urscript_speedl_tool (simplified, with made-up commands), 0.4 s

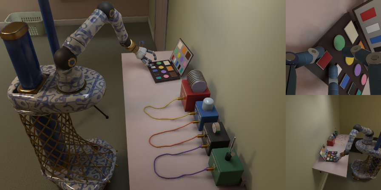R 64 962 1506, 72 68 10, 48 -39 -79, 36, tips 0 -26 146, 22 13 146, -23 13 147. Base. Camera 1002, 0 65 76, 100 0 0

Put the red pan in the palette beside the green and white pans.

speedl(in_tool([0.015, 0.017, -0.050, 0.00, 0.04, -0.02]), a=5)
rq_move(150)
set_thumb([0.000, -0.030, 0.000])
set_index([0.028, 0.016, 0.000])
set_middle([-0.025, 0.015, 0.000])
set_base([0.000, 0.000, 0.000])
